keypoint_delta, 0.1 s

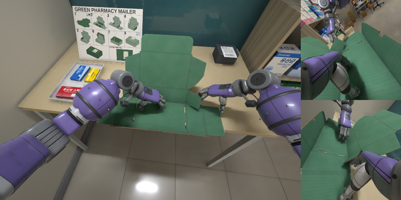R 277 503 354, 1 100 -3, -81 3 59, 94, tips 15 -8 124, 21 101 126, 4 101 125, -12 102 121. L 6 529 356, 1 100 6, -100 1 -9, 70, tips 16 -3 124, 21 -89 125, 4 -87 125, -13 -89 122. Base. Head 7 53. Camera 546, 0 79 61, 100 0 0

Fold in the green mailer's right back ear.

R481495477497504524494494503t500500500i500500500r500500500 L498516499501498500492500499t499497500i500502501m500500500r500500500
